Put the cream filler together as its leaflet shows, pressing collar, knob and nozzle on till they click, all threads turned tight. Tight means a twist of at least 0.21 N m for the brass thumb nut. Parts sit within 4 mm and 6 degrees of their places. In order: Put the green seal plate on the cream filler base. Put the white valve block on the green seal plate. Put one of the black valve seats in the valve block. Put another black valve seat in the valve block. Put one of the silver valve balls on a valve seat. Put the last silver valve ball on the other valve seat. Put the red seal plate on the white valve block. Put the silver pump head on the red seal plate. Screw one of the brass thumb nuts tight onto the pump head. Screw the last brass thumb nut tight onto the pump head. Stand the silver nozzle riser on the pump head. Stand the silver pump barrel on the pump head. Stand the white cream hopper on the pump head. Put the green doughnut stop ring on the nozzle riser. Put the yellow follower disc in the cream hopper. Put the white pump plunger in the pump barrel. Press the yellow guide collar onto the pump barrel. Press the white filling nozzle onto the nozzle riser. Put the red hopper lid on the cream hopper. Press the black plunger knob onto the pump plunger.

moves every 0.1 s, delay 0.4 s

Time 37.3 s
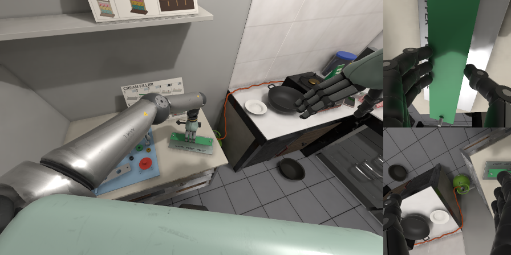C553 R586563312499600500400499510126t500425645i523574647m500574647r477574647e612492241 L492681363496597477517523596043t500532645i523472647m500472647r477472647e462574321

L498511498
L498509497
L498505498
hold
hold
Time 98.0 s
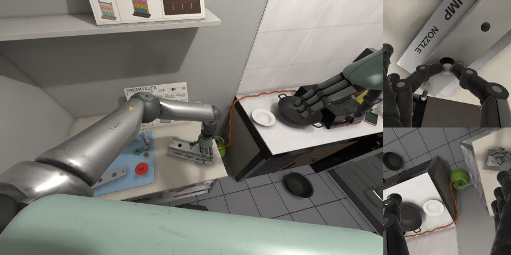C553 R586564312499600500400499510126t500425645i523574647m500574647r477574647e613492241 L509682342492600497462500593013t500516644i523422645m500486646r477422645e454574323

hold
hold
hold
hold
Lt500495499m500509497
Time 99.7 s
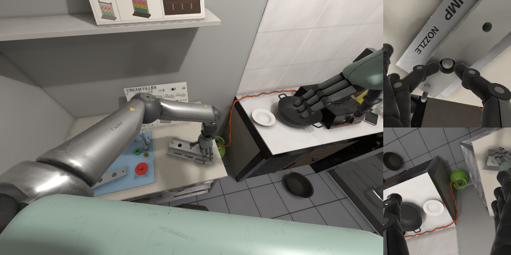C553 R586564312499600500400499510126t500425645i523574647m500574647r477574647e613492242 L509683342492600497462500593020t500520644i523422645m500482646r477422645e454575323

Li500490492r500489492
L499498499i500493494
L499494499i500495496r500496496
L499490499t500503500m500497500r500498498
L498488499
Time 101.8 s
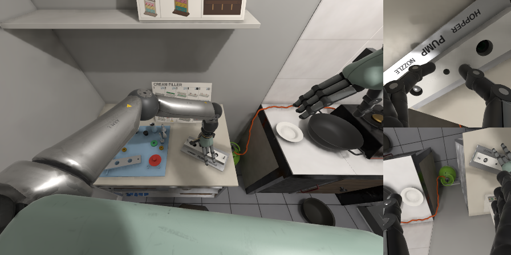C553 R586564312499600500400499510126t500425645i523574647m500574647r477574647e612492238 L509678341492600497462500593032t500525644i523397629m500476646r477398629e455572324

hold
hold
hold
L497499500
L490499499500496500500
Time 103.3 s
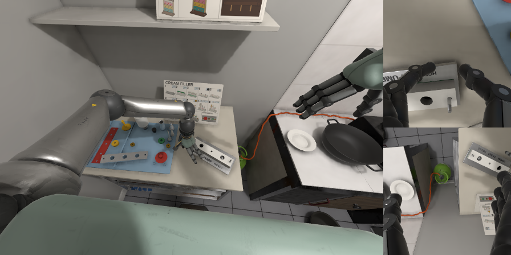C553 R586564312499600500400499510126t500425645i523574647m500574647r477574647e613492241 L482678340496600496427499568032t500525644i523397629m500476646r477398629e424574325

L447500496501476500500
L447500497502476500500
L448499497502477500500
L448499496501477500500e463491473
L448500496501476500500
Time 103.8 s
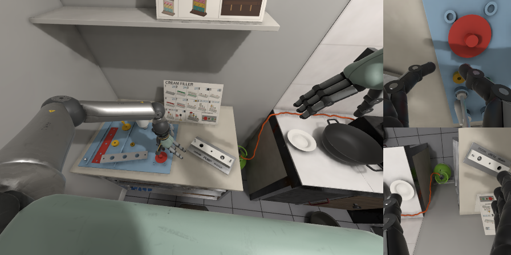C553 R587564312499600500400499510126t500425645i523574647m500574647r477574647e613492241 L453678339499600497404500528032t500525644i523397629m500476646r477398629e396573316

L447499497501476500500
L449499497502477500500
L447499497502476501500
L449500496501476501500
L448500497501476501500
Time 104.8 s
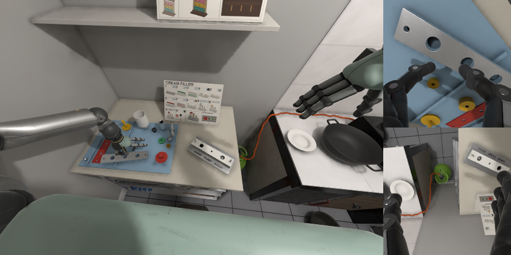C553 R587564312499600500400499510126t500425645i523574647m500574647r477574647e614492242 L395678336498600501420500440032t500525644i523397629m500476646r477398629e361567285

L449499497501477501500
L448499498501476502500
L449499496500476502500
L450499496501477502500
L449499497501477502500
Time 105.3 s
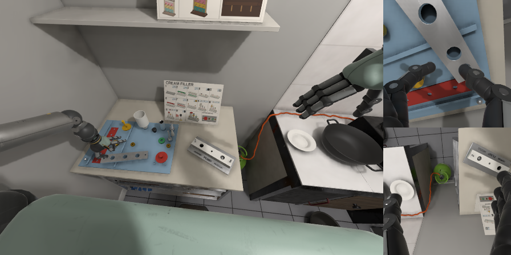C553 R587564312500600500400499510126t500425645i523574647m500574647r477574647e614492242 L366678335496600502454500411032t500525644i523397629m500476646r477398629e355564274

L449499497500477502500
L455499497500479502500
L464501498500482502500
L478506498500489501500
L490510499500495501500
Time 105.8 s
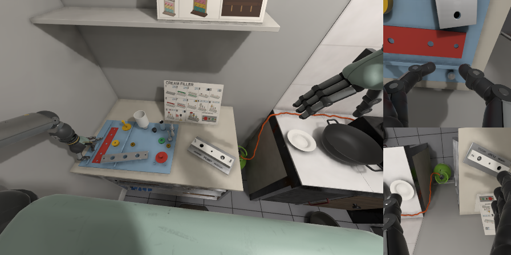C553 R587564312500600500400499510126t500425645i523574647m500574647r477574647e614492242 L337679333493600500498500400032t500525644i523397629m500476646r477398629e354564272

L497507499
hold
L501499499
hold
hold
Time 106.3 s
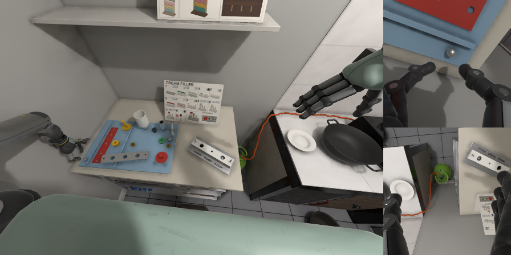C553 R587564312500600500400500510126t500425645i523574647m500574647r477574647e614492242 L323682332491600498521500402032t500525644i523397629m500476646r477398629e358569278

hold
L502498499
L503498499
hold
hold
L502504497
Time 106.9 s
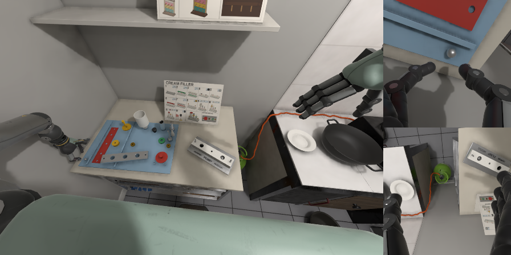C553 R587564312500600500400500510126t500425645i523574647m500574647r477574647e614492242 L323682332491600498521500402032t500525644i523397629m500476646r477398629e358569278

L503511496
L503517496
L502518496t500499500m500501500
L501516497501500500500t500496500m500504500
L501511499t500492500m500508500
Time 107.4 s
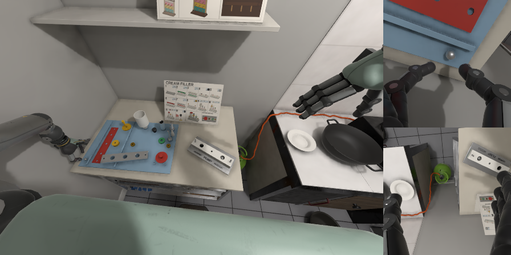C553 R587564312500600500400500510126t500425645i523574647m500574647r477574647e614492242 L324684332491600498521500402032t500525644i523397629m500476646r477398629e358569278

L501506498t500490500m500510500
L501501499500500500500t500499500m500501500
Lt500496499i500501501m500506498r500502502
Lt500499500i500500499m500502500r500499500
Lt500496501m500503501
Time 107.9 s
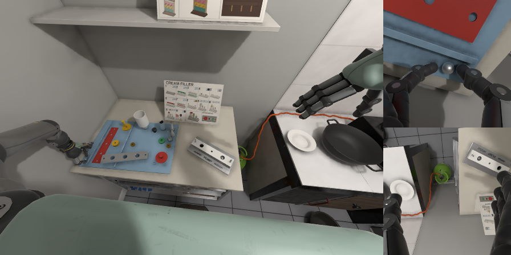C553 R587564312500600500400500510126t500425645i523574647m500574647r477574647e614492242 L325693331491600498521500402022t500521644i523397629m500481646r477398629e360574280

Lt500499500i500499499m500501500
Lt500497498i500500499m500506497r500502502
Lt500496498i500503502m500508496r500506505
L501497499t500494498i500506504m500509497r500508507
L501489499i500505504r500507506e497491499
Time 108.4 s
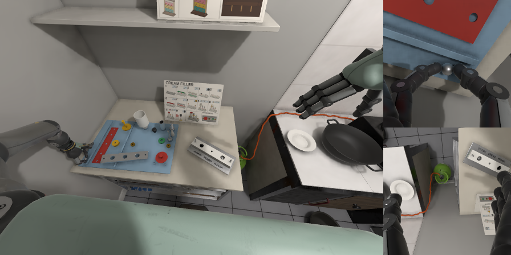C553 R587564312500600500400499510126t500425645i523574647m500574647r477574647e614492242 L324693331491600498521500402015t500517645i523400632m500485647r477398629e360575280

L503479499i500503502r500506505
L510467501t500494498m500509497r500505504
L519461503500501500500i500501501r500504503
L532466505t500493498i500503502m500510496r500503502
L543477508500501500500m500511496
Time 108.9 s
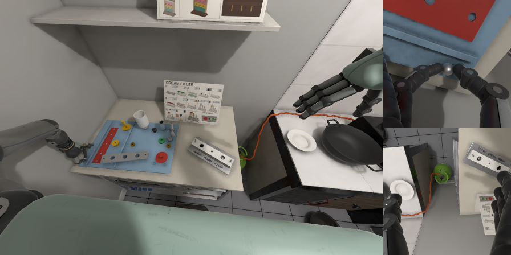C553 R587564312500600500400500510126t500425645i523574647m500574647r477574647e614492242 L325691331491600498521500402013t500517644i523409639m500486646r477405636e360573280

L550486511500502500500t500492497i500502501m500512495
L554493512499503500500
L554496512i500501500r500501500
L553496512500502499500i500503501e508501517
L554496511500503499500i500504502r500502501
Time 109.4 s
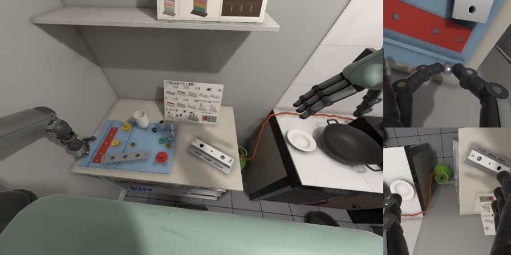C553 R587564312500600500400500510126t500425645i523574647m500574647r477574647e614492242 L340674335491600499519501402012t500516644i523413641m500487646r477411640e354564273

L554495511i500505502r500505503
L554496511500502500500i500505502r500506503
L554496512500503500500
L554496511i500503501
L554496510500502500500r500503501e521506528
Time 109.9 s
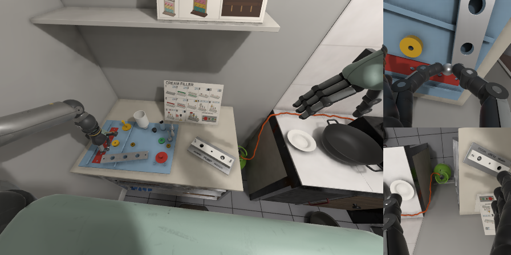C553 R587564312500600500400500510126t500425645i523574647m500574647r477574647e614492242 L370673342491600499514500401012t500516644i523416643m500487646r477413641e358565280

L555495509500503500500e524504530
L555495507e526504529
L554496505500502500500e529500530
L555496505500503499500e532493532
L554496504e534492531
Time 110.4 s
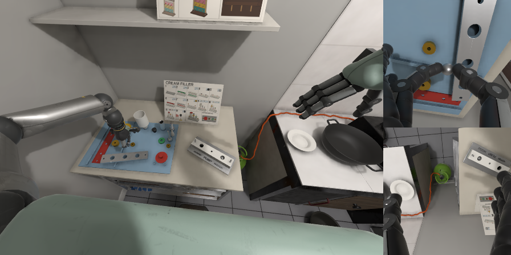C553 R587564312500600500400500510126t500425645i523574647m500574647r477574647e614492242 L399671349491600499510500401012t500516644i523422645m500487646r477420644e366568293

L555495503500502500500e536496528
L554495501500502500500e540497527
L554496499500502500500e542496525
L554496499500503500500e542501521
L555496498e546499520
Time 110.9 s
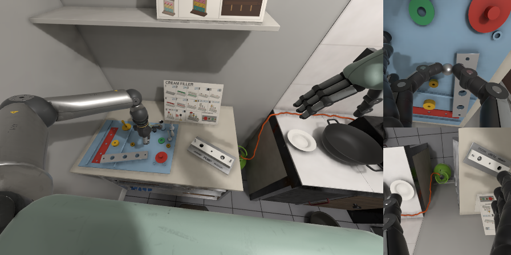C553 R587564312500600500400499510126t500425645i523574647m500574647r477574647e613492242 L429668352491600500506500400012t500516644i523422645m500487646r477421645e382566309

L554497498500502500500e548493518
L554496498501502500500e549495515
L555496498501502499500e549502511
L554496498500503499500e548504507
L553496499e553502505
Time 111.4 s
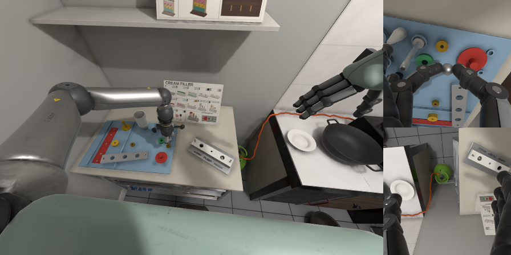C553 R586564312500600500400499510126t500425645i523574647m500574647r477574647e613492241 L460667352491600500502500400012t500516644i523422645m500487646r477421645e404565322

L553497498500502500500
L551502498501502500500
L546510498501502500500
L532521499
L518530499500501499500
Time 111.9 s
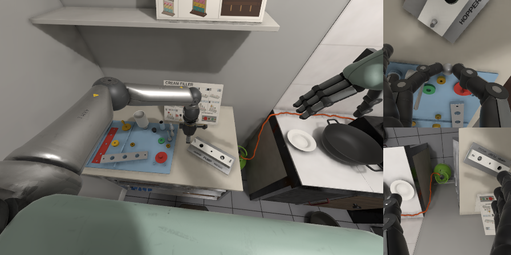C553 R586564312499600500400499510126t500425645i523574647m500574647r477574647e613492241 L490665352491600500498500400012t500516644i523422645m500487646r477421645e431565327

L507529499
L500521499
L498511499
hold
L499499499501500500500
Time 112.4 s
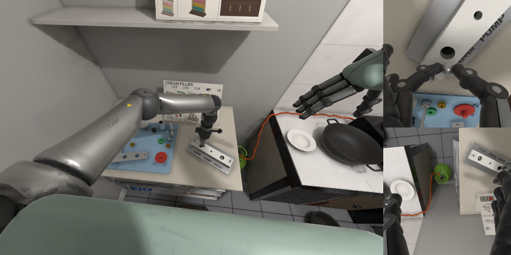C553 R586564312499600500400499510126t500425645i523574647m500574647r477574647e612492242 L508676352491600500495499400012t500516644i523422645m500487646r477421645e454572324

hold
L499499499
L499501499
L499503499
L500503499
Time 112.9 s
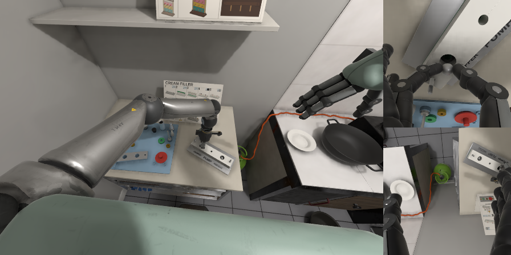C553 R586564312499600500400499510126t500425645i523574647m500574647r477574647e613492241 L509680352491600501495500400012t500516644i523422645m500487646r477421645e456575322

L500503498
L500503498
L499502499
L499502499
L498502499
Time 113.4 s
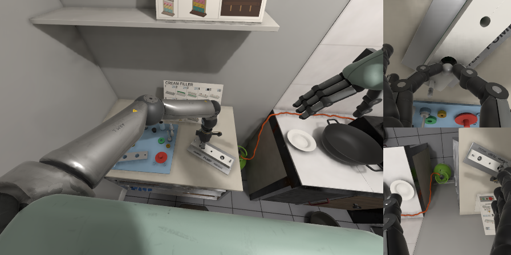C553 R586564312499600500400499510126t500425645i523574647m500574647r477574647e613492241 L509682352491600501495500400012t500516644i523422645m500487646r477421645e457576322

L499499499
L498499499
hold
hold
L499499499
hold
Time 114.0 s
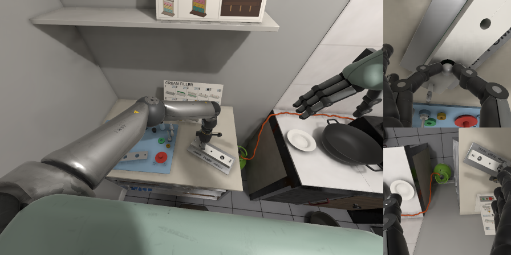C553 R586564312499600500400499510126t500425645i523574647m500574647r477574647e613492242 L509683352491600501495500400012t500516644i523422645m500486646r477421645e458577321

Lt500493498m500510496r500501501
Lt500498500m500507498
Lt500512505i500501501m500489504r500502501
Lt500540506i500503502m500461506r500503501
Lt500551503m500447502r500504501
Li500503501m500460499
Lt500534494m500478496
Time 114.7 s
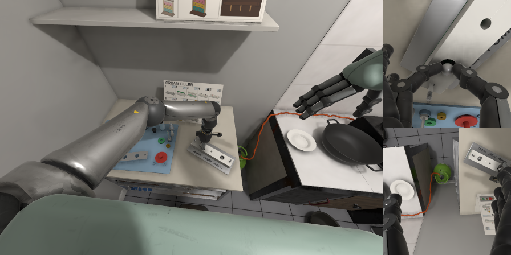C553 R586564312499600500400499510126t500425645i523574647m500574647r477574647e613492242 L509683352491600501495500400013t500516644i523422645m500486646r477422645e458577321

Lt500518494m500486495
Lt500511496m500490497
Lt500505498i500501500m500495498r500501500
L498492499t500499499i500504500m500502499r500504500
L498483499t500494499i500507500m500507499r500508500
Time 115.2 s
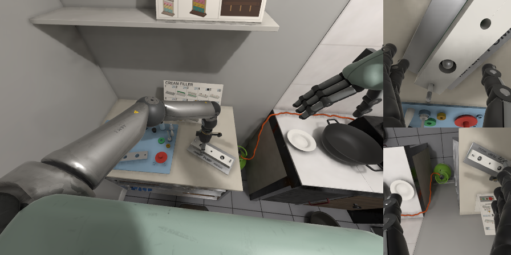C553 R586564312499600500400499510126t500425645i523574647m500574647r477574647e613492242 L509683352491600501495500400111t500565649i523426647m500436650r477426647e458577321

L497473499t500491499i500509500m500510500r500510500
L494463499500501500500t500490499i500510500m500510500r500510500
L485460499500504500500t500491500i500511500m500510500r500510500
L473464498499507500500t500492500i500511500m500511500r500510500e469469510
L461476498499510499500t500493500i500511500m500511500r500511500e460470509
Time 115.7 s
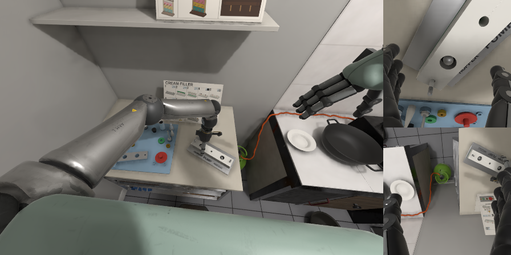C553 R586564312499600500400499510126t500425645i523574647m500574647r477574647e613492242 L509681352491600501495501400125t500573646i523429647m500430647r477430647e456575322

L452487499499513499500t500494500i500511500m500511500r500511500e452481505
L447496498499514499500t500493500i500511500m500511500r500511500e451492502
L446499499499514500500t500492500i500511500m500511500r500511500e453494498
L447500499499514500500t500491499i500511500m500511500r500512500e453492494
L447500499499515499500t500490499i500505500m500505500r500505500e452492491
